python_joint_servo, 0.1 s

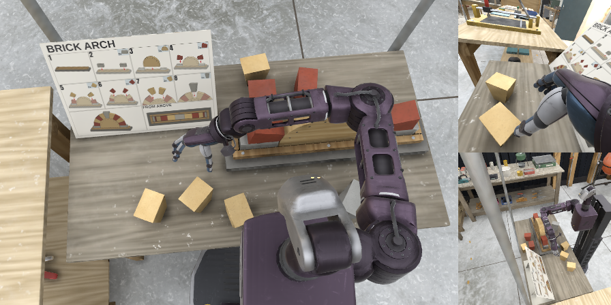R joints 78 9 -96 106 85 -40 33, 298 202 921, -48 16 -86, 32 95 0, 76, tips 13 -5 104, 17 84 106, 3 83 105, -10 84 102, -23 84 88. Torso joints 650. Base. Camera 6 105 1873, 32 1 -95, 2 -100 0
arm.servo_j([1.361, 0.156, -1.673, 1.854, 1.477, -0.700, 0.579])
arm.gripper.move(0.076)
arm.move_thumb(0.013, -0.005, 0.104)
arm.move_index(0.017, 0.084, 0.106)
arm.move_middle(0.003, 0.083, 0.105)
arm.move_ring(-0.010, 0.084, 0.102)
arm.move_little(-0.023, 0.084, 0.088)
torso.move(0.650)
base.move(0.000, 0.000, 0.000)

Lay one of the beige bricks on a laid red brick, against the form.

arm.servo_j([1.308, -0.010, -1.705, 1.770, 1.323, -0.688, 0.720])
arm.move_thumb(0.013, -0.005, 0.105)
arm.move_index(0.018, 0.084, 0.106)
arm.move_middle(0.003, 0.084, 0.106)
arm.move_ring(-0.010, 0.084, 0.103)
arm.move_little(-0.023, 0.083, 0.089)
